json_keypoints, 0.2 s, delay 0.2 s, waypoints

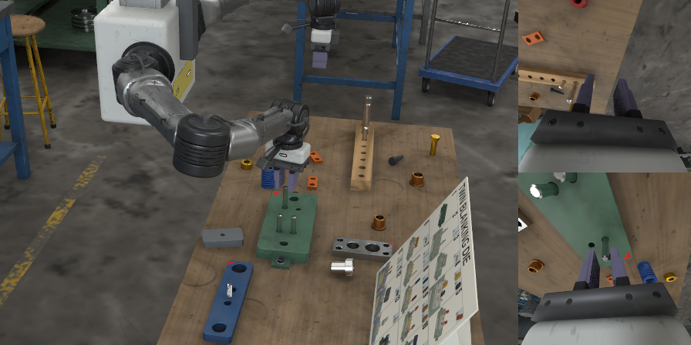R 395 -249 98, 1 0 -100, -97 25 -1, 21. L 424 277 208, 0 1 -100, 0 100 1, 34. Base. Camera 547 -1825 1003, -12 87 -49, 99 15 3
{"right": {"points": [394.0, -249.0, 217.8, 414.9, -254.2, 98.0, 375.4, -243.8, 97.6]}, "left": {"points": [423.8, 276.2, 327.8, 423.5, 303.6, 207.9, 423.5, 250.0, 207.7]}, "base": [0.0, 0.0, 0.000]}

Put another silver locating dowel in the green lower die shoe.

{"right": {"points": [394.3, -248.4, 223.6, 405.2, -251.8, 103.7, 384.3, -246.2, 103.6]}, "left": {"points": [424.1, 276.7, 328.0, 424.0, 303.4, 208.0, 424.1, 249.9, 208.1]}, "base": [0.6, 0.0, 0.000]}
